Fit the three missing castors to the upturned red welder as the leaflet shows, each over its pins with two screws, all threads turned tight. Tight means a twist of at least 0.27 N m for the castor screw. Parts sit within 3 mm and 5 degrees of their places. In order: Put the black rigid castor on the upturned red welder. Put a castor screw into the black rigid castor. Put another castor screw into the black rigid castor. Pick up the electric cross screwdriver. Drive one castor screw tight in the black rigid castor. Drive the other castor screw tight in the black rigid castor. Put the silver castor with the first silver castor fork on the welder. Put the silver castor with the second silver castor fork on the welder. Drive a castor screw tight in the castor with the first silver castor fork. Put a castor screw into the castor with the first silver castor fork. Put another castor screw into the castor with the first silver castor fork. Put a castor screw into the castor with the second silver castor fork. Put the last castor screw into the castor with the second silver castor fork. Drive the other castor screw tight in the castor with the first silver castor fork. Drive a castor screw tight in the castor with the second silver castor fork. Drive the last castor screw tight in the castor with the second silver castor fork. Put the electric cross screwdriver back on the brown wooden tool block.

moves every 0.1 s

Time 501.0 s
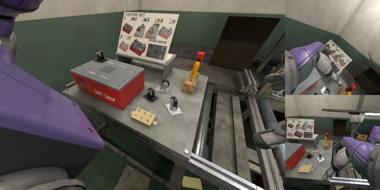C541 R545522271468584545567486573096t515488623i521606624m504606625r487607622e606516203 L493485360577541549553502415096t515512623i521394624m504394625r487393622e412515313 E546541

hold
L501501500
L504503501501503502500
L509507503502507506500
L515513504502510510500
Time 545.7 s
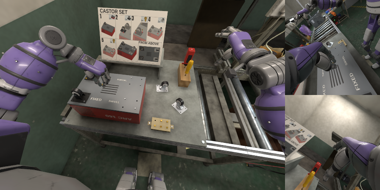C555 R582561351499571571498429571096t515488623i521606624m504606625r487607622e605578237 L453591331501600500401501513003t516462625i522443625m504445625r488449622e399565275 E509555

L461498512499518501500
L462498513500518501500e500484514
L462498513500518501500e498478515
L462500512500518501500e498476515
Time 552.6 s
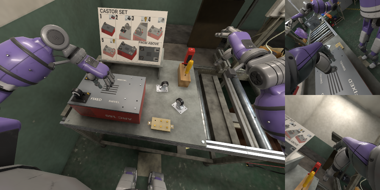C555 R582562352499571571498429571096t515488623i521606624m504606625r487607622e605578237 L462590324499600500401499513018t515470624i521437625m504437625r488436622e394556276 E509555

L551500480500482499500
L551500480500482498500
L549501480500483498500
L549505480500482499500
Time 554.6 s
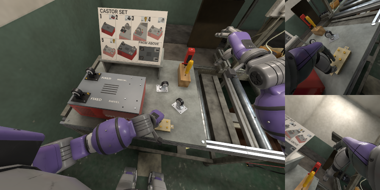C555 R582562352499571571498429571096t515488623i521606624m504606625r487607622e605578237 L522642300500600500437500422018t515470624i521437625m504437625r488436622e434597259 E509555

L499500500
hold
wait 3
L499502500
L499504499
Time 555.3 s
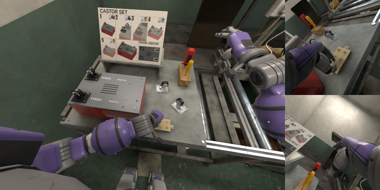C555 R582562352499571571498429571096t515488623i521606624m504606625r487607622e605578237 L521642300500600500437500422018t515470624i521437625m504437625r488436622e433597259 E509555

L499505499
L499505499
L499505500
L499504500
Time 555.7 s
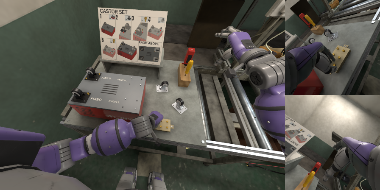C555 R582562352499571571498429571096t515488623i521606624m504606625r487607622e605578237 L521644300500600500437500422018t515470624i521437625m504437625r488436622e433597258 E509555

L500504500
L500505500
L500505500
L500505500
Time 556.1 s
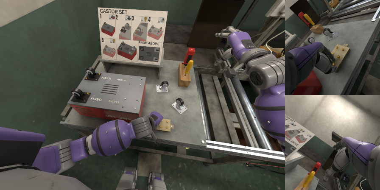C555 R582562352499571571498429571096t515488623i521606624m504606625r487607622e605578237 L521646300500600500437500422018t515470624i521437625m504437625r488436622e433597257 E509555

L500505499
L500505499
L500500500
hold
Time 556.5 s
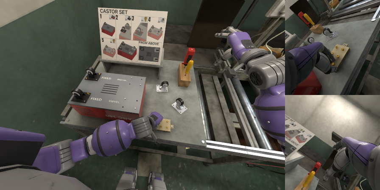C555 R582562352499571571498429571096t515488623i521606624m504606625r487607622e605578237 L521647300500600500437500422018t515470624i521437625m504437625r488436622e433597257 E509555

hold
hold
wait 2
Lt500495500i500504500m500505500r500505500
L500500499
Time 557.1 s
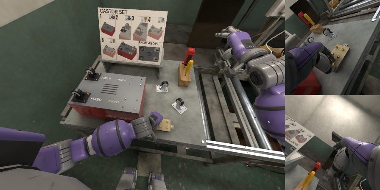C555 R582562352499571571498429571096t515488623i521606624m504606625r487607622e605578237 L521647300500600500437500422013t515468624i521439625m504439625r488439622e433597257 E509555

Lt500495500i500505500m500505500r500506500
Lt500495500i500505500m500505500r500506500
Lt500495500i500505500m500505500r500506500
Lt500494500i500505500m500506500r500506500
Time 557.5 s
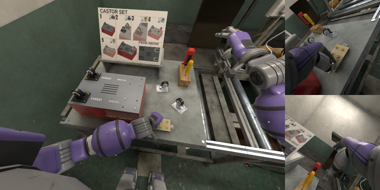C555 R582562352499571571498429571096t515488623i521606624m504606625r487607622e605578237 L521646300500600500437500422005t515464625i521444626m504445626r488446622e433597257 E509555

L500501501t500499499m500501499
Lt501494498i500502499m501501499r500503500
hold
Lt500492498m500502499r500502500
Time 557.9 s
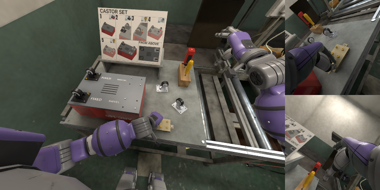C555 R582562352499571571498429571096t515488623i521606624m504606625r487607622e605578237 L521647300500600500437500422003t515463625i521445625m504445626r488450622e433597257 E509555

Li500503499m500503499
hold
hold
L500492500
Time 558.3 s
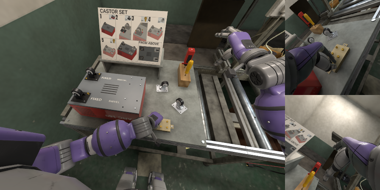C555 R582562352499571571498429571096t515488623i521606624m504606625r487607622e605578237 L521646300500600500437500422002t515462625i522445625m504445626r488451622e433597257 E509555

L499482500
L497471501500497500500
L494462503500493500500
L490456505500489500500
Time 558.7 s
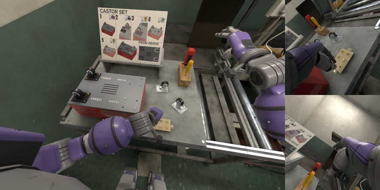C555 R582562352499571571498429571096t515488623i521606624m504606625r487607622e605578237 L519632301500600500443500418002t515462625i522445625m504445626r488451622e433597258 E509555

L487452508500485500500e507500507
L487450510500483500500
L488450512500482500500
L487454515500482501500
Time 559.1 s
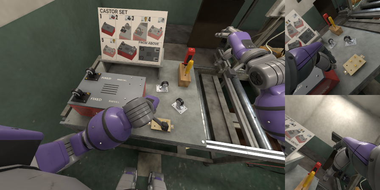C555 R582562352499571571498429571096t515488623i521606624m504606625r487607622e605578237 L513611305501600501465501406002t515462625i522445625m504445626r488451622e438597261 E509555

L484456517500482501500
L482467515499484500500
L481478513499487500500
L482481513501489500500e523506491
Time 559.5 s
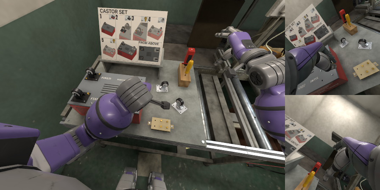C555 R582562352499571571498429571096t515488623i521606624m504606625r487607622e605578237 L505597312501600500487500401002t515462625i522445625m504445626r488451622e445596267 E509555

L473483516501488501500e539513471
L461488518499485501500e539511469
L453494518499484501500e518505482
L450500518500485501500
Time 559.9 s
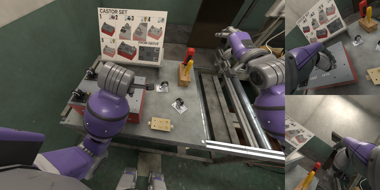C555 R582562352499571571498429571096t515488623i521606624m504606625r487607622e605578237 L488593320501600499509499400002t515462625i522445625m504445626r488451622e458600257 E509555

L448501518501485501500
L449501515501486501500
L450500512500487501500
L448499511500486501500e476498503
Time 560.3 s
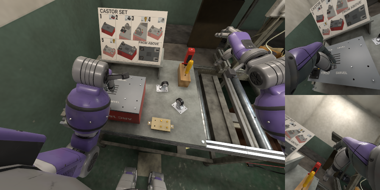C555 R582562352499571571498429571096t515488623i521606624m504606625r487607622e605578237 L465593326501600500529499404002t515462625i522445625m504445626r488451622e451600258 E509555

L449499508500486501500t500496499i499503499m500504498e468496504
L448498506500487501500e470495502
L447497504500486501500e477496499
L448496502501485500500e482496499
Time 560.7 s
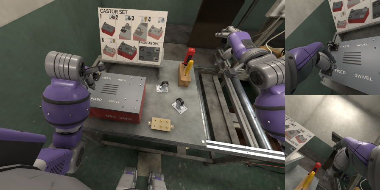C555 R582562352499571571498429571096t515488623i521606624m504606625r487607622e605578237 L442592329501600500549500413002t515462625i521446625m503446625r488451622e439598259 E509555

L448497501500485500500
L449498500500485501500
L448497500500484501500
L448499500500484501500
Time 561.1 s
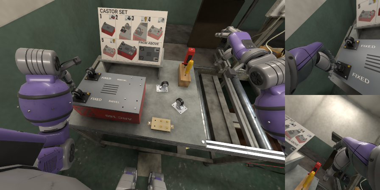C555 R582562352499571571498429571096t515488623i521606624m504606625r487607622e605578237 L419591329501600500568499427002t515462625i521446625m503446625r488451622e432597259 E509555

L459511499500487501500
L473527497500490501500
L489534495
L501535495
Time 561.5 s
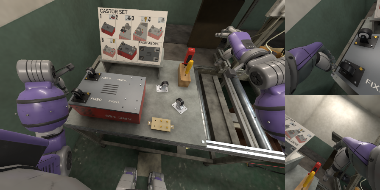C555 R582562352499571571498429571096t515488623i521606624m504606625r487607622e605578237 L409602327500600500576500435002t515463625i521446625m503446625r488451622e431598252 E509555

L506528495
L507521496500499500500
L506514497t499495498
L503506499
